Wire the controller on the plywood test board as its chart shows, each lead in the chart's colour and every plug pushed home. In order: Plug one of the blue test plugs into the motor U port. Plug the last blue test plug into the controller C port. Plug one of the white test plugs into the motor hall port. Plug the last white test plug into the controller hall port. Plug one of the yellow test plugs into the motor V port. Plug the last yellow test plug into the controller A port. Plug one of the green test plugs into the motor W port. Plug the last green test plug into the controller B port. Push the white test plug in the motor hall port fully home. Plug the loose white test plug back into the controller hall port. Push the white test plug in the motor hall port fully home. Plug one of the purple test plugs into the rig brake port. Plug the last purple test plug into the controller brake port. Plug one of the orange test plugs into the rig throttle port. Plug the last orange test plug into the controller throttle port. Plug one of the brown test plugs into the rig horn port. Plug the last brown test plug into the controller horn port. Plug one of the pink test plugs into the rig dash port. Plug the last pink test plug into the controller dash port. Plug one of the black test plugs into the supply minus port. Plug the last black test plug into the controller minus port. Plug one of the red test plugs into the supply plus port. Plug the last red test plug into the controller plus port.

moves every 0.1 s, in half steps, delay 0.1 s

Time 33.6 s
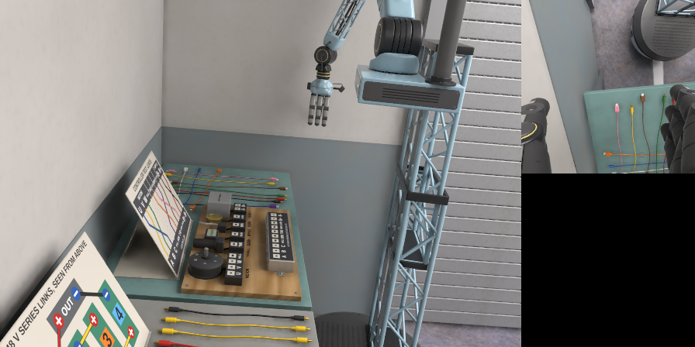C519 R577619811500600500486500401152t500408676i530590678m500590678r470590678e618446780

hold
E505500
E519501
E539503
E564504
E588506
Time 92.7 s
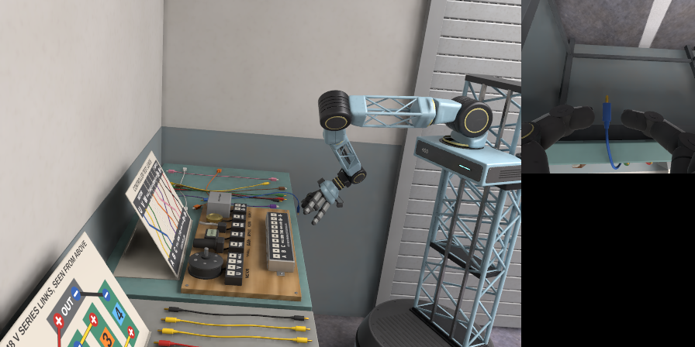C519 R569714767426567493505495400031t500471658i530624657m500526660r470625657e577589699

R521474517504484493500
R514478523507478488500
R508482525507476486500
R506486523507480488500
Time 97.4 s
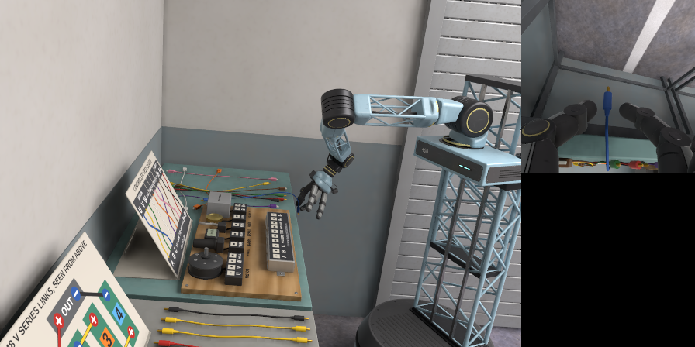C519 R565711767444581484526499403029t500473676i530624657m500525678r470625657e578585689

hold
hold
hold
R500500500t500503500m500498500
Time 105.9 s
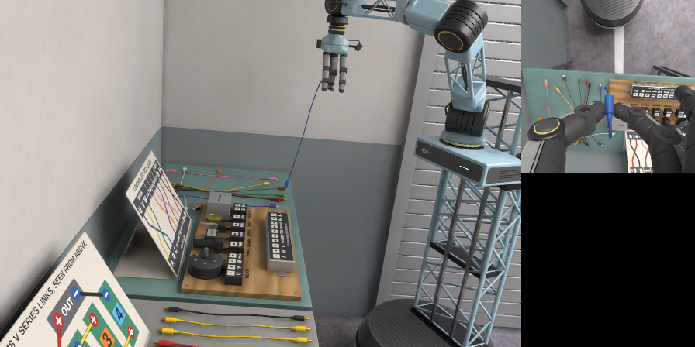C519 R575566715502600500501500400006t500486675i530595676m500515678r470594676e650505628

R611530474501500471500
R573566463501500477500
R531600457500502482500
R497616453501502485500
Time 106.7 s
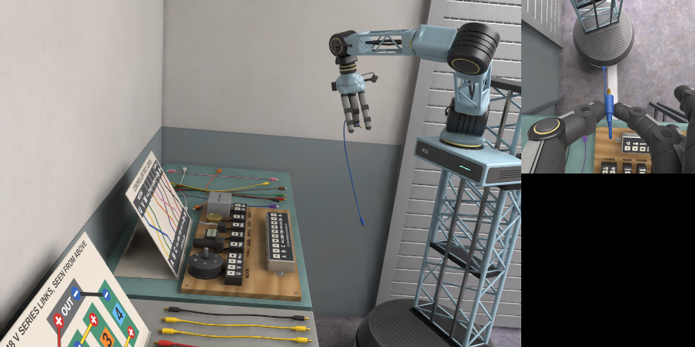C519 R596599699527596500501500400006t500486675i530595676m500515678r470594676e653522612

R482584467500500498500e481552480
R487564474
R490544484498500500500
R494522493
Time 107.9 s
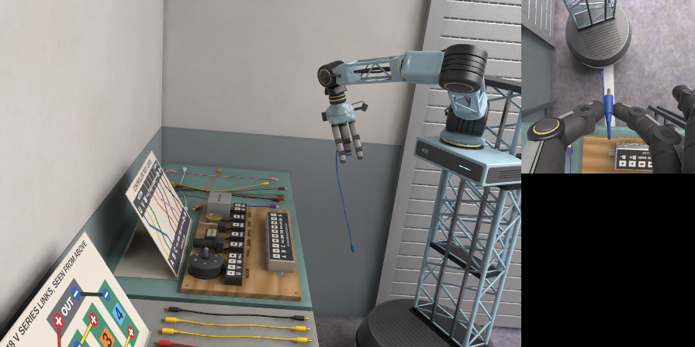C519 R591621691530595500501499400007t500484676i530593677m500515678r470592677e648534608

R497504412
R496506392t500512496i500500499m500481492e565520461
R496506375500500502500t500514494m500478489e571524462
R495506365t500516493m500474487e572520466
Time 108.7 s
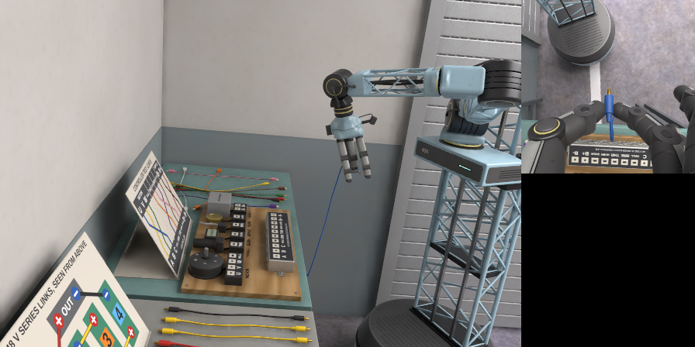C519 R589623644529596501501501400006t500485676i530594676m500515678r470594677e673541595

R495504363e538516486
R493506364499500502500e530518488
R495506365e522518490
R493506366497500503500e512520491
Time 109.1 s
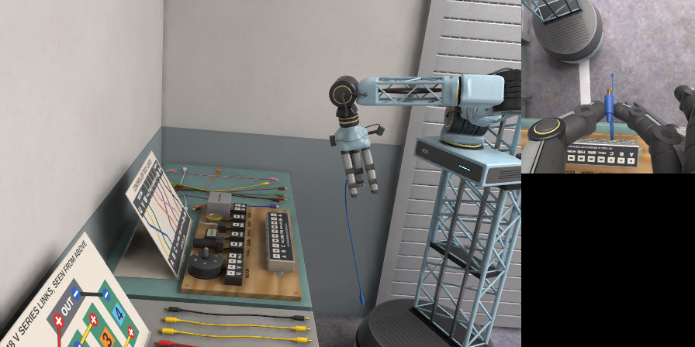C519 R587624615528596502501501400006t500486675i530595676m500515677r470594677e682546592

R487510365495496505500
R475512374494486508500
R457516393491472515500
R441520422490462519500
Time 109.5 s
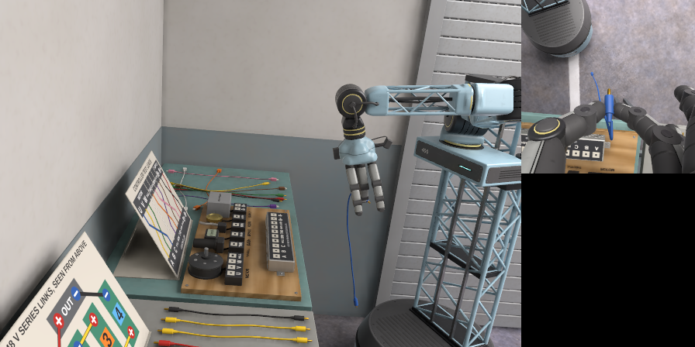C519 R584626586524597502506501400006t500486675i530595676m500515677r470594677e683550590

R435522452489456521500
R432522476487454524500
R431522486487454524500e491518498
R427524487485454524500e483520498
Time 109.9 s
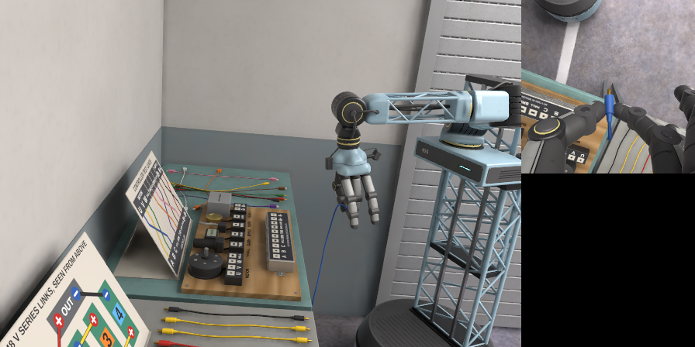C519 R571631574510599501536498407006t500486675i530595676m500515677r470594677e679555589

R413530489484454527500
R395536493480460528500
R382544498476466529500
R373548503472472528500
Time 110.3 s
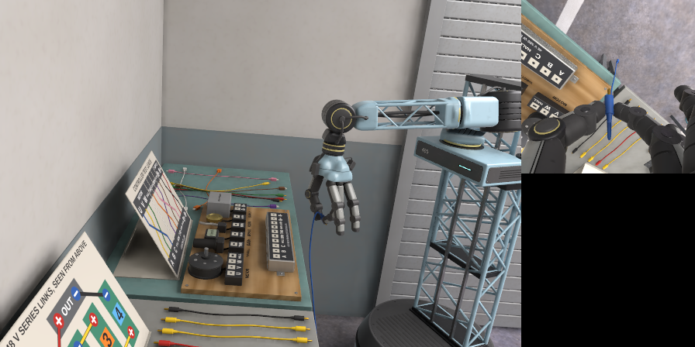C519 R553638570494599491565497424006t500486675i530595676m500515677r470594677e672559590

R371550505467478527500e415522523
R370550510465482525500e408528529
R370552510467482525500
R370552510467482525500
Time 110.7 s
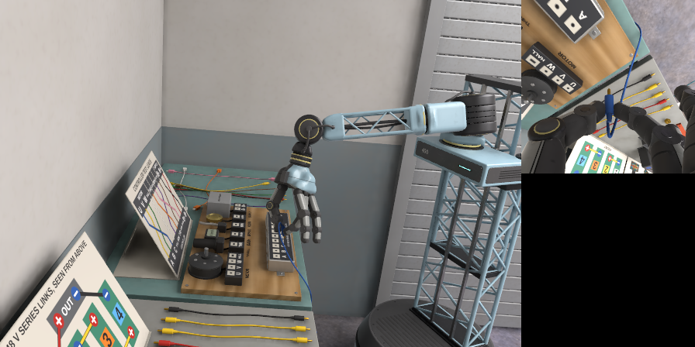C519 R526649570481593469578495437006t500486675i530595676m500515677r470594677e654564595

R372556509467484525500
R391564510472488519500
R430572509481492513500e433558539
R465570507488496509500e464554521
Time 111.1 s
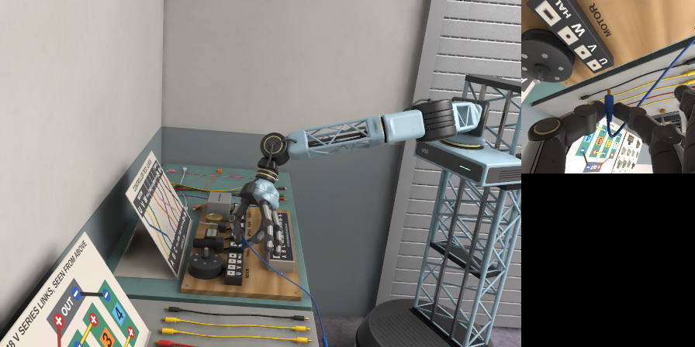C519 R501661570474581448586494448006t500486675i530595676m500515677r470594677e631573606

R486558503
R495540505
R499520504t500519491i500499500m500467482
Rt500514494i500497501m500475488r500498501
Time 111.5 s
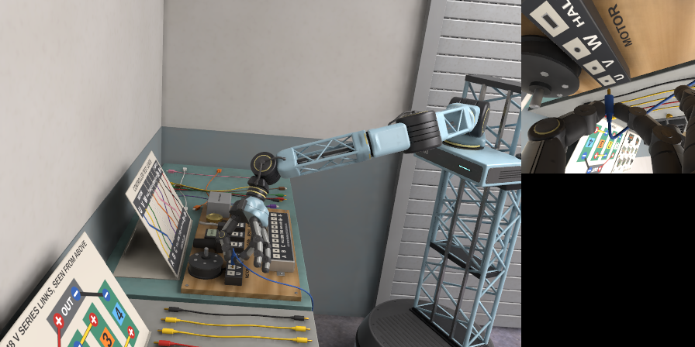C519 R497674571472578443587495450006t500486675i530595676m500515677r470594677e626582609

Rt500508497m500483493r500497501
Ri500499501r500499500
Ri500501500
Rt500510496r500502499
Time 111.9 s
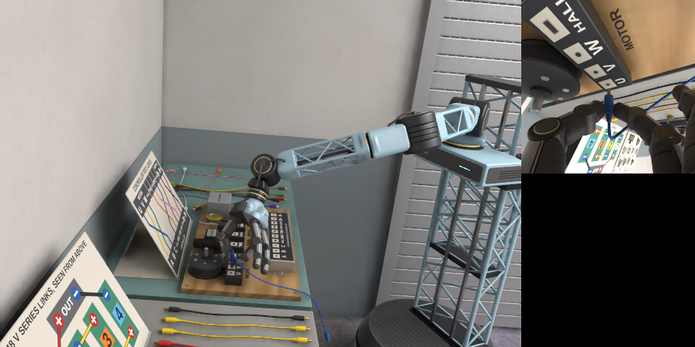C519 R496674571472577443587495450007t500485676i530592677m500515678r470592678e626582609

hold
R498504499500500502500
R497512497501500504500
R499514496
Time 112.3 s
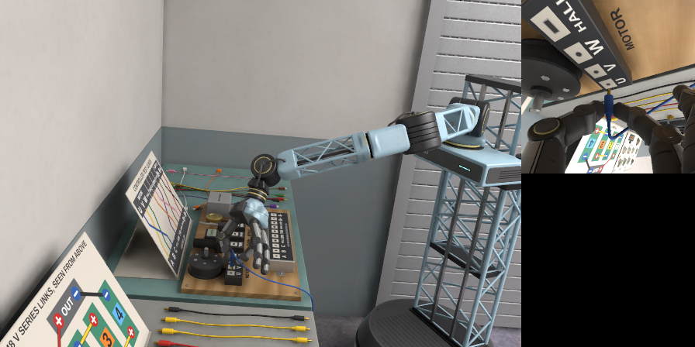C519 R496675571471577443587496450007t500485676i530593677m500515678r470593677e626583609

R500510498
R500508502
R500510502
hold
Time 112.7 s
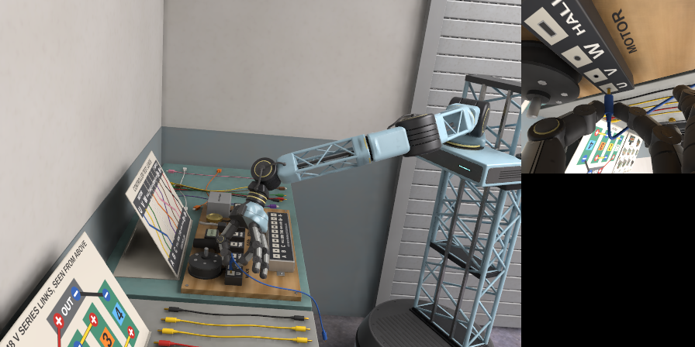C519 R496677570470577444587497450007t500485676i530593677m500515678r470593677e626584609

Rt500511496i500501499m500481492r500501500
Rt500513495m500478490
Rt500516493m500474487
Rt500518492m500471485
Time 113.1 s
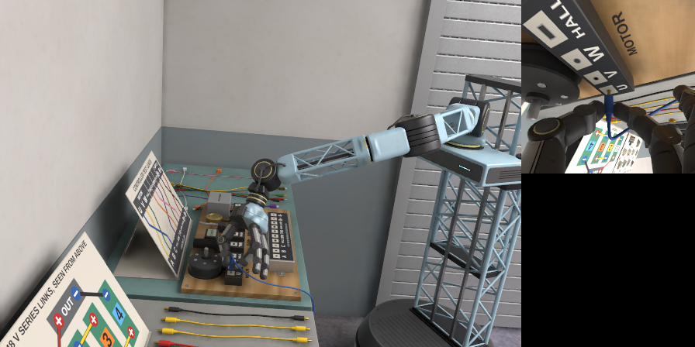C519 R496678570470577443587497450007t500485676i530594676m500515678r470594677e626584609

Rt500519491m500470484
Rt500521490m500467482
Rt500522490m500465481
hold
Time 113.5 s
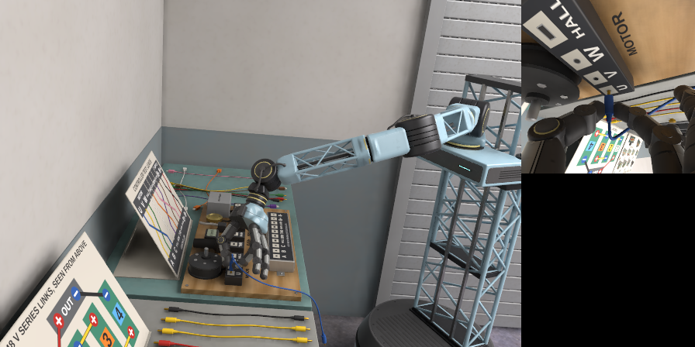C519 R496678570470577443587497450006t500485675i530594676m500515677r470594677e626584609

R500508500
R500516500
R500520502
R500522502
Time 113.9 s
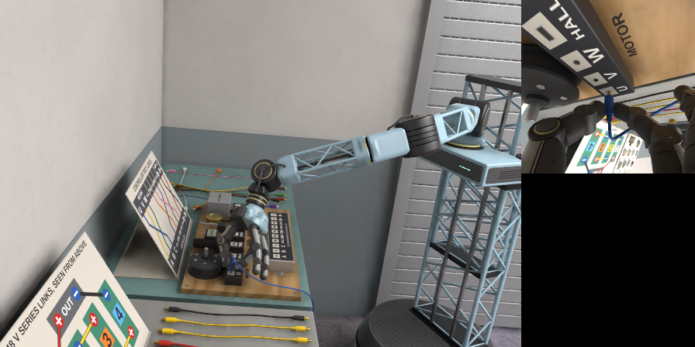C519 R496679570470577443587497450006t500486675i530594676m500515677r470594677e625585609

R500524500
R500526500
hold
R500518502t500522489m500466482
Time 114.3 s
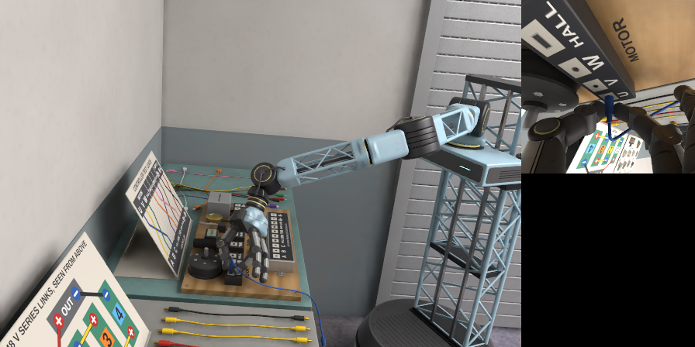C519 R496680570470577443587497450005t500486675i530594676m500515677r470594677e625586609

hold
hold
R500508502
R500498502
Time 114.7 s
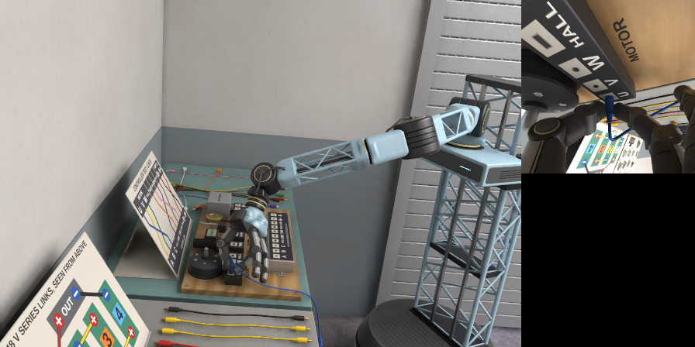C519 R496681570470577443587497450005t500486675i530594676m500515677r470594677e625586609

R500494502
R500492502
Rt500520491m500469484
Rt500522489m500466481
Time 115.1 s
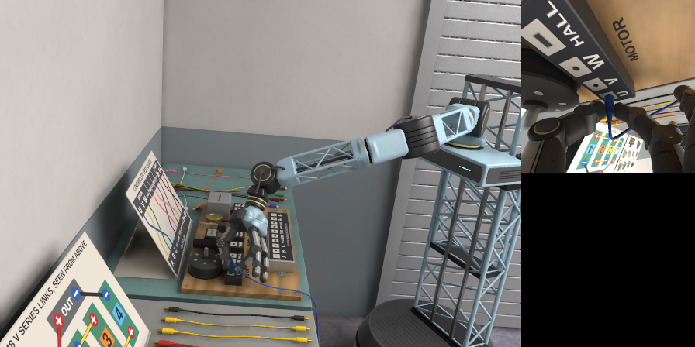C519 R496680570470577444587497450006t500486675i530594676m500515678r470594677e625586609

hold
hold
hold
R500500502
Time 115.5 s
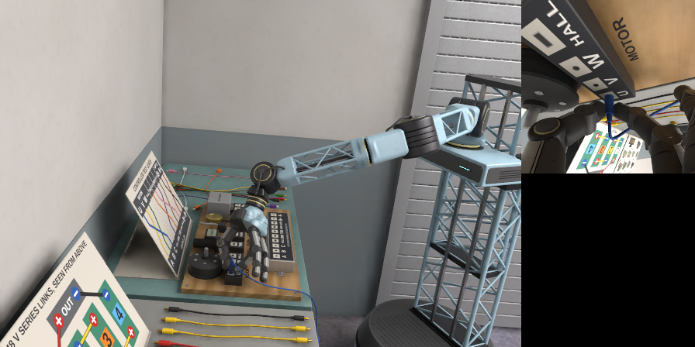C519 R496680570470577444587497450006t500486675i530594676m500515677r470594677e625586609

R500506502
R500512502
R500516502t500517492i500499501m500473487r500499500
R502516501m500472487
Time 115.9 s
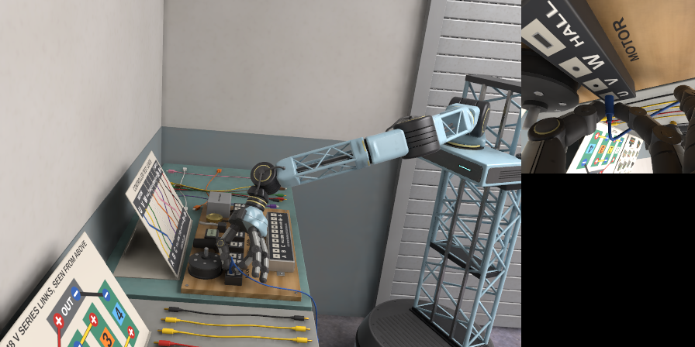C519 R496680570470577443587497450005t500486675i530594676m500515677r470594677e625586609

Rt500519491m500469484
Rt500522489i500501500m500466481r500501500
R500516502m500466482
Rt500517492i500501500m500473487
R500510502t500506498i500499500m500490497r500499500
R500506502t500499500m500500501
R502504501m500501500
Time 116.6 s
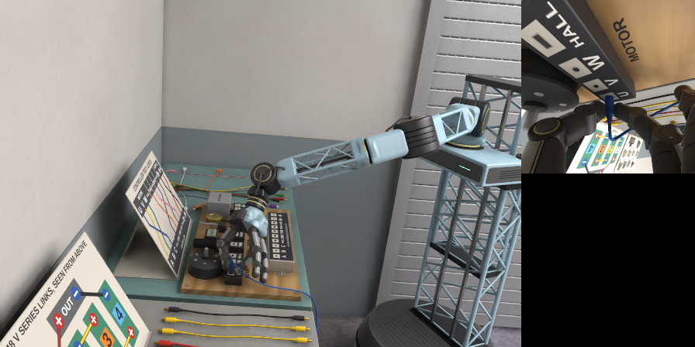C519 R496680570470577443587497450006t500486675i530595677m500515677r470594677e625586610

R502502500t500499500
R502500500t500499500m500500499
R502498501t500497500m500502500
R503496505t500492500i500510495m500505500r500510495
R504490509t500491500i500520489m500505500r500517491e506498492
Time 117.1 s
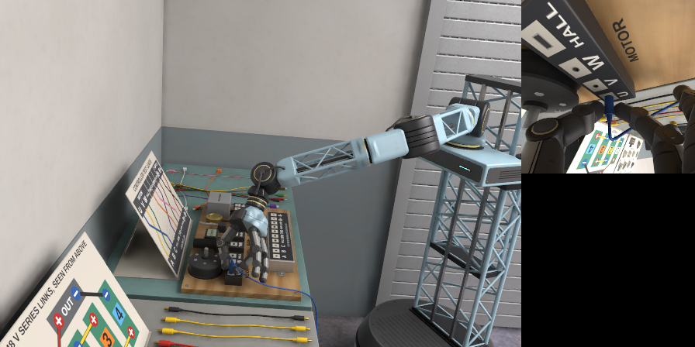C519 R496680570470577444587497450012t500483676i530594677m500518678r470593677e625585609

R509476518t500494500i500520489m500503500r500517491
R515462525t500498500i500519487r500516490
R527436533i500513490r500514490
R541418533i500509492r500512490
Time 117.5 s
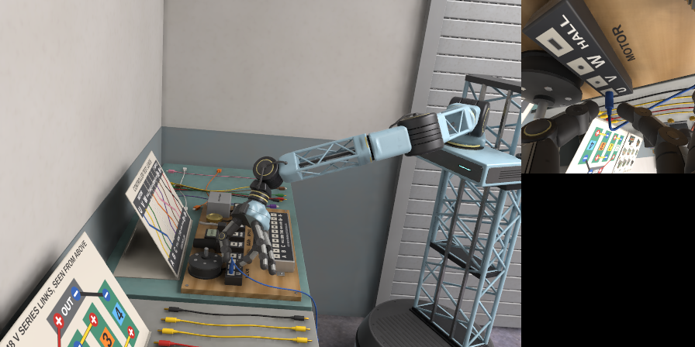C519 R498676574470577443587497450023t500475676i530614665m500522678r470611667e627582608

R568414518503506497500i500506496r500509493
R593426500505514495500e601430450
R610458485508524492500i500502499e622446445
R615492482512530489500e631466447
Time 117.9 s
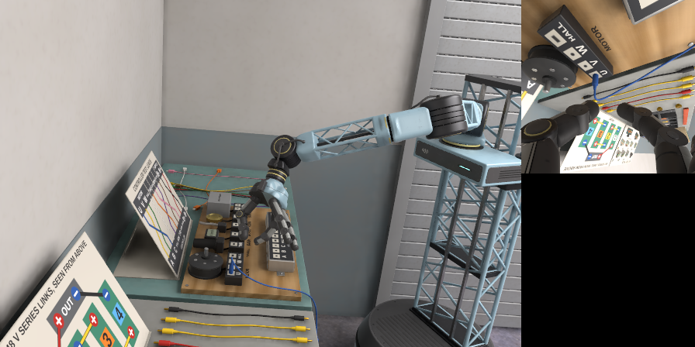C519 R509660579469577445585497447023t500476676i530624658m500522678r470624658e642566600

R620510478515534486500e634478452
R626514477515538486500e636482460
R630514476515538486500e641482469
R632514477515540486500e641486477
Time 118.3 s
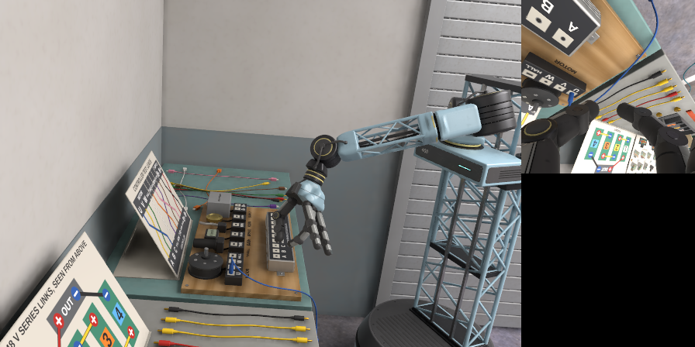C519 R537659574464584461568495427023t500476676i530625657m500522678r470625657e671560590

R632518475516540488500e638496484
R632526475516538488500e633508489
R609554481509532496500e613536490
R569594487502520508500e586568489
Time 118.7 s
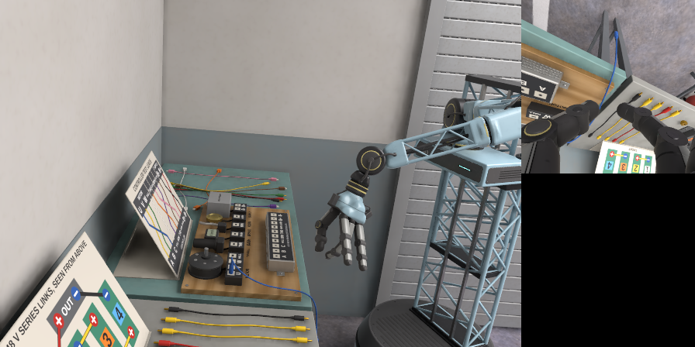C519 R565663570463591480544498410023t500476676i530625657m500522678r470625657e699559586

R533624494496510517500e557598488
R514628499493504522500e535600491
R507618502491500523500e526592496
R503604503491500523500
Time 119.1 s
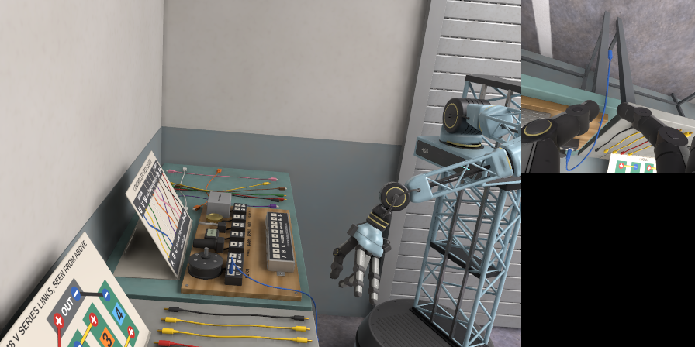C519 R575686568452586482535500406023t500476676i530625657m500522678r470625657e713576584

R501588504492500518500e521592503
R502566501495498514500e516568504
R500542502496498509500
R502520500
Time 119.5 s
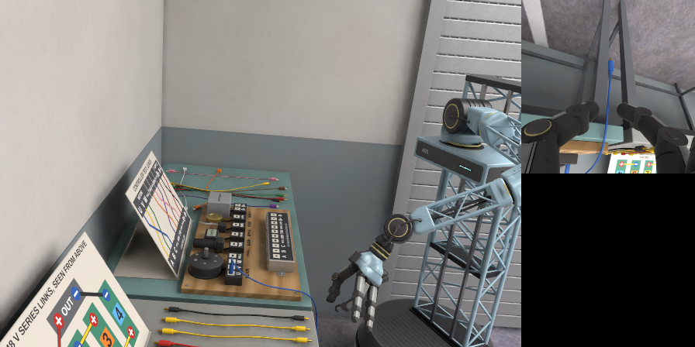C519 R575703568442579479534500406023t500476676i530625657m500522678r470625657e716593584

hold
hold
hold
R491522496501500498500t500496500m500504500
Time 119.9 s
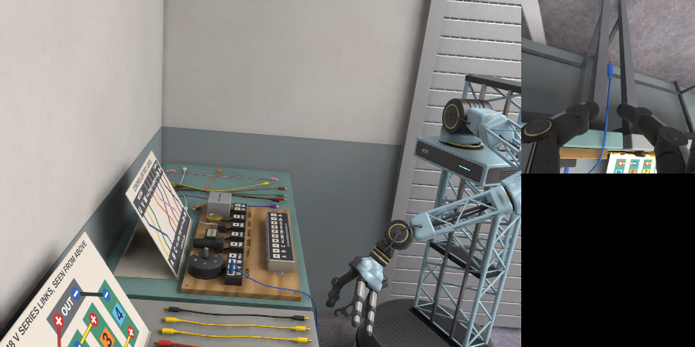C519 R575707568440577477535500406023t500476676i530625657m500522678r470625657e718598585

R482544492503498495500
R475560490504498493500t500497500m500503500e450522498
R474568488506498492500
R472570486504496493500
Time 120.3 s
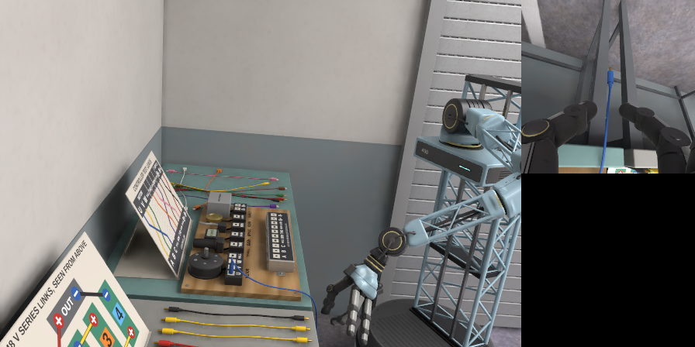C519 R572715567443579479536501407029t500473676i530625657m500525678r470625657e711600584

R468570487502496493500
R472556488e448530505
R477540491e468526506
R487522497500500500500e484520504
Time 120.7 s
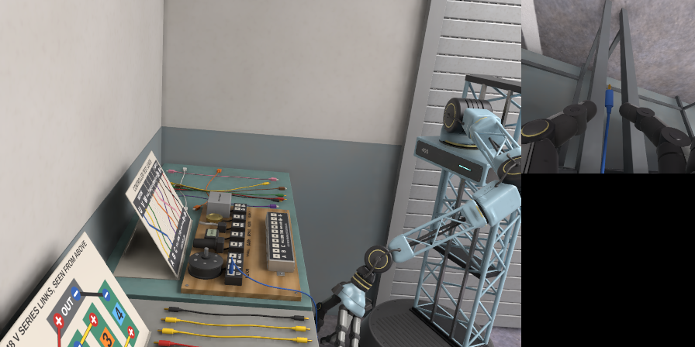C519 R565730564446582480538502407029t500473676i530625657m500525678r470625657e697606585

Re494508501
hold
hold
R501498498t500501500m500498500
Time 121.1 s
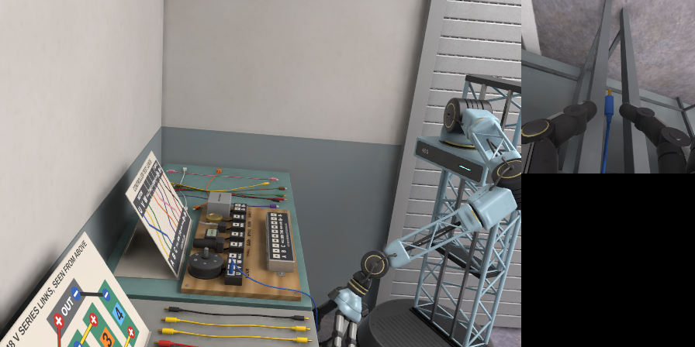C519 R564732563446582480538502407029t500473676i530625657m500525678r470625657e695608585

R503496495t500505500m500495500
hold
Rm500495500
Rt500505500m500495500
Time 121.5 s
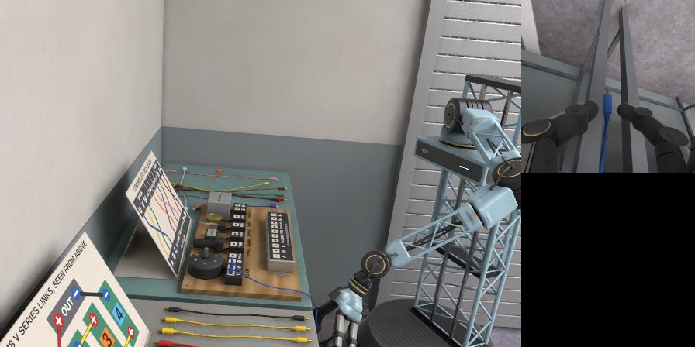C519 R564732563446582480538502407023t500476676i530625657m500522678r470625657e695607585

Rm500495500
Rt500504500m500495500
Rt500504500m500495500
Rt500504500m500495500
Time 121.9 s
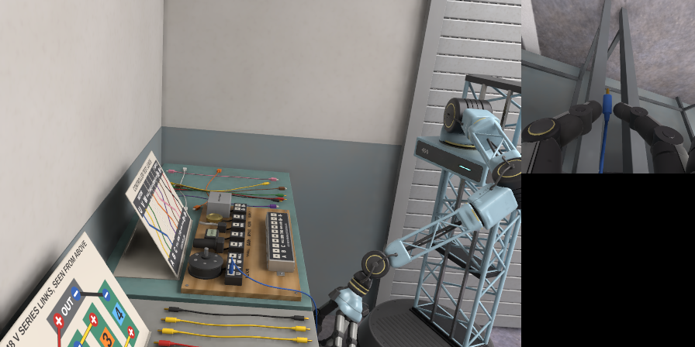C519 R564732563446582480538502407013t500480676i530625657m500516678r470625657e695607585

R502496500t500499500m500499500
R509482504t500507497i500498502m500487494r500498501
R521462509t500516493i500495505m500474487r500495504e530476495
R533438517t500523489i500491508m500466481r500492506e550464494
